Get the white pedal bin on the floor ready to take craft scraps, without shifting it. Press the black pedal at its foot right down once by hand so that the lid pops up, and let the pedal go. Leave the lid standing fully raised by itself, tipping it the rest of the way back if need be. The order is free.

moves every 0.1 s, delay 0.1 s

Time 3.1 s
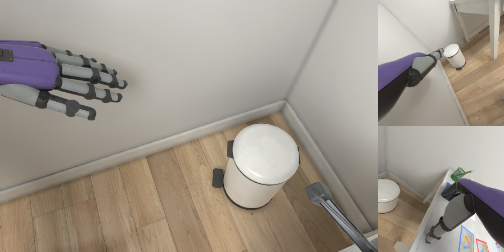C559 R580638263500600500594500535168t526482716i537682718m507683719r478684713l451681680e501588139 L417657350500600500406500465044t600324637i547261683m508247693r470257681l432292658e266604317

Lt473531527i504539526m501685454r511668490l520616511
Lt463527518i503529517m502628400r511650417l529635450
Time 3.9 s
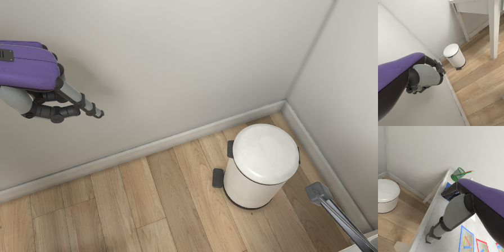C559 R580638263500600500594500535168t526482716i537682718m507683719r478684713l451681680e501588139 L418658350500600501407501464000t558362665i549314717m509430612r483434603l462434597e266605316

R501497500500500499500 L517538498502495495500t499502500l500500498
R502497501 L521543499503494494500t499501500i501493496l500500499
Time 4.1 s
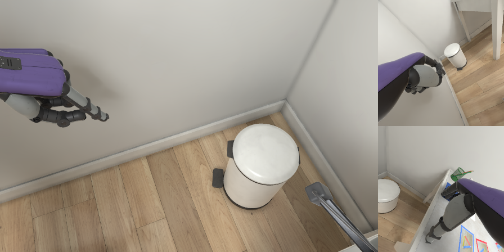C559 R581638263500600500594500535168t526482716i537682718m507683719r478684713l451681680e501588139 L422667350502600502408503461000t558363665i549315717m509430612r483434603l462434596e269609310

R503496501501500498500 L522545499504495493500i501492496
R503495501 L524545499504496493500i501492496
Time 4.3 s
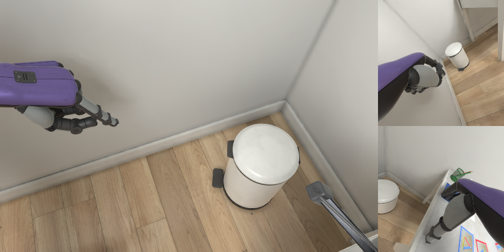C559 R581637264502600501594498535168t526481716i537682718m507683719r478684713l451681680e501588139 L427677350505600504410506458000t557364665i549315717m509430612r483434603l462434595e273614303

R504494501501500498500 L525544500504496493500
R505494502501500497500 L525543501504496493500i501493496
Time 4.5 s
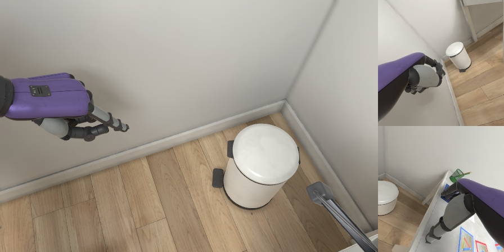C559 R583636264503600502594497535168t526481716i537682718m507683719r478684713l451681680e501588138 L433687350508599506411510455000t557364665i549315717m509430612r483434603l462434595e278618297

R505494502501500497500 L526543502504497493500i501493496
R505493502501500497500 L526543503503498493500i501493496
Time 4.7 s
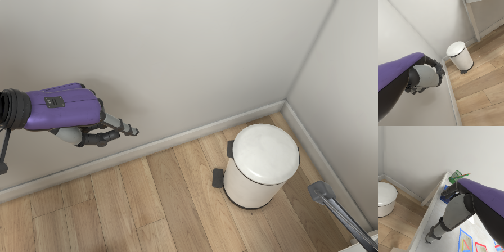C559 R584635265505600502594494535168t526481716i537682718m507683719r478684713l451681680e501588138 L439696351512599508412514454000t557364665i549315717m509430612r483434603l462434595e283622292

R506492502501500497500 L528542505503499494500i501493496
R507493502501500497500 L529541505504500494500i501493496
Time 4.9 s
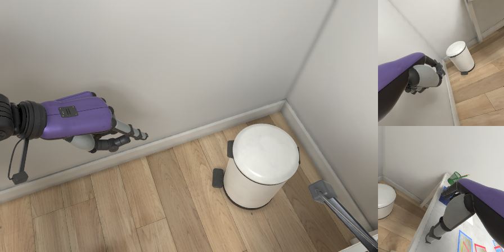C559 R586634265507600503593492535168t526481716i537682718m507683719r478684713l451681680e501587138 L445706352514599509413517453000t557364665i549315717m509430612r483434603l462434595e289626290

R507493502501500496500 L530539507504501495500i501493496e535514505
R506493502501500496500 L530538508504501495500i501493496e536513510
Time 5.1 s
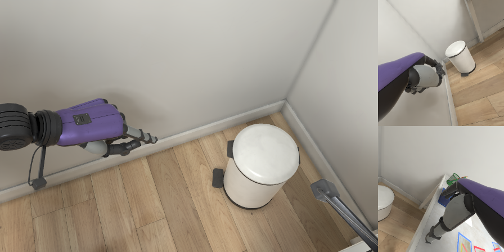C559 R588633266510599504593489535168t526481716i537682718m507683719r478684713l451681680e501587138 L452715354517598511413520455000t557364665i549315717m509430612r483434603l462434595e296628291

R505492503502500497500 L532537510504502495500i501493496e539513511
R505492502501500497500 L533536510503503495500i501493496e542512512
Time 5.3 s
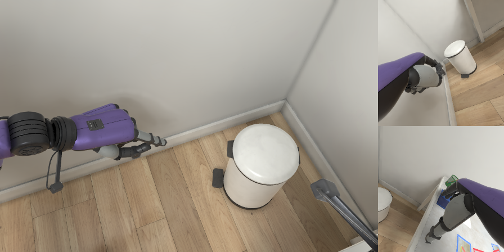C559 R589631267512599505593487535168t526481716i537682718m507683719r478684713l451681680e502587138 L459723356519597512413523457000t557364665i549315717m509430612r483434603l462434595e302630293

R506492501501500497500 L535533512503503495500i501493496e545510515
R505493502501500497500 L536531512503504496500i501493496e547508519
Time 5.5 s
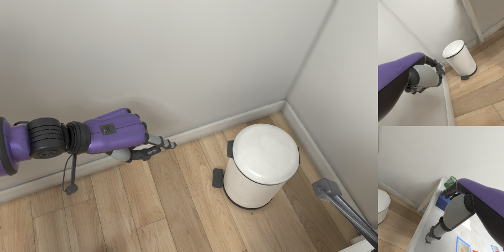C559 R591630267515599505593484535168t526481716i537682718m507683719r478684713l451681680e502587138 L467731358522597513412525459000t557364665i549315717m509430612r483434603l462434595e310632297

R504494502501500498500 L537529513504504496500i501493496e549507522
R504494502501500498500 L540526514504504496500i501493496e552504525
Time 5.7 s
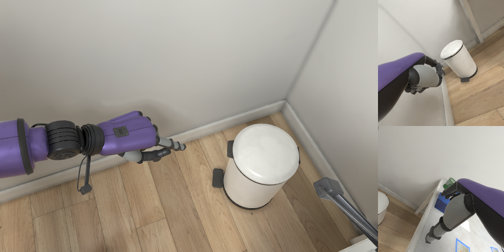C559 R592628268517598506592482534168t526481716i537682718m507683719r478684713l451681680e502586138 L475738361524596515411528463000t557364665i549315717m509430612r483434603l462434595e319633302

R503494501501500498500 L541523515503505497500i501493496e555501527
R502495501 L544518516503505497500i501493496e559498529
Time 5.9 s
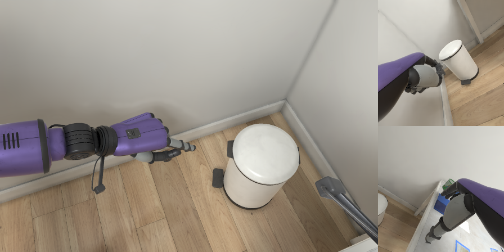C559 R593627268518598507592480534168t526481716i537682718m507683719r478684713l451681680e502586138 L485744364526595516410530467000t557364665i549315717m509430612r483434603l462434595e329634307

R501497500500500499500 L540513515503504498500i501493496
R501498500500500499500 L532507512502504498500i501492496
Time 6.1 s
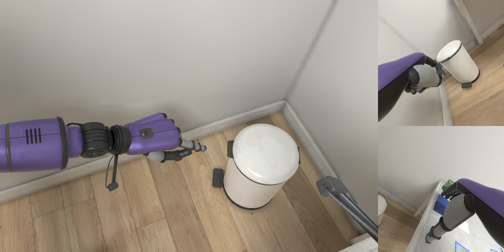C559 R594627268519598507592480534168t526481716i537682718m507683719r478684713l451681680e502586138 L494748368527595517410531471000t557364665i549315717m509430612r483434603l462434595e340633313

L520502507
hold
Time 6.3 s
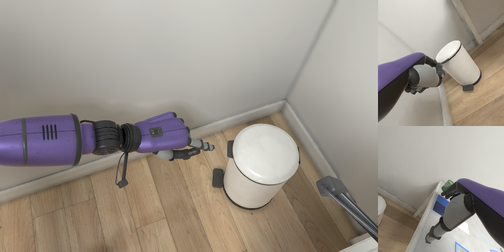C559 R594627268519598507592479534168t526481716i537682718m507683719r478684713l451681680e502586138 L499749370528594517409532473000t557364665i549315717m509430612r483434603l462434595e345632317

L500498501501500499500i501493496
Li501493496
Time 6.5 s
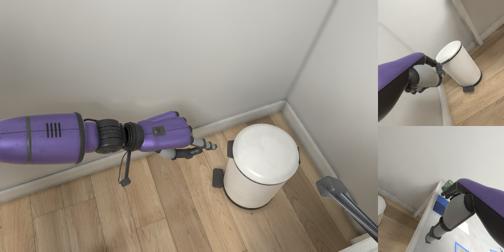C559 R594627268519598507592479534168t526481716i537682718m507683719r478684713l451681680e502586138 L499748370528594518409532473000t557364665i549314717m509430612r483434603l462434595e346632317

Li501493496
Li501493496
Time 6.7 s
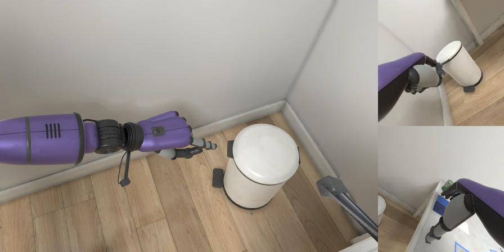C559 R594627268519598507592479534168t526481716i537682718m507683719r478684713l451681680e502586138 L499748370529594518409533473000t557364665i549315717m509430612r483434603l462434595e346632316

Li501493496
R498497499 L499498498i501493496
